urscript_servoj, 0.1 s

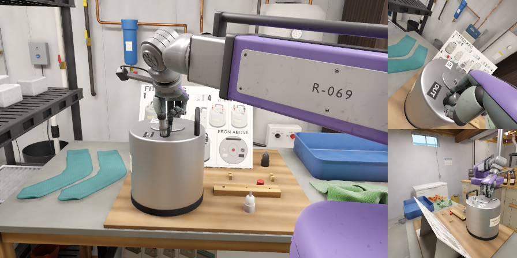R joints -53 94 56 -30 -72 57, 480 448 247, 0 0 -100, 100 1 0, 16, tips 13 31 122, 24 62 123, 6 63 123, -8 29 65, -17 31 57. Torso joints 712. Base. Camera -218 324 490, 94 7 -32, 8 -100 3
servoj([-0.9314, 1.6390, 0.056, -0.5257, -1.2553, 0.9937])
rq_move(211)
set_thumb([0.013, 0.031, 0.122])
set_index([0.024, 0.062, 0.123])
set_middle([0.006, 0.063, 0.123])
set_ring([-0.008, 0.029, 0.065])
set_little([-0.017, 0.031, 0.057])
set_torso([0.712])
set_base([0.000, 0.000, 0.0000])

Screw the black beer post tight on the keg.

servoj([-0.9490, 1.6393, 0.068, -0.5742, -1.3384, 1.1319])
rq_move(251)
set_thumb([0.019, 0.048, 0.116])
set_index([0.022, 0.054, 0.121])
set_middle([0.005, 0.057, 0.120])
set_ring([-0.008, 0.029, 0.063])
set_little([-0.016, 0.031, 0.057])
set_base([0.000, 0.000, 0.0001])
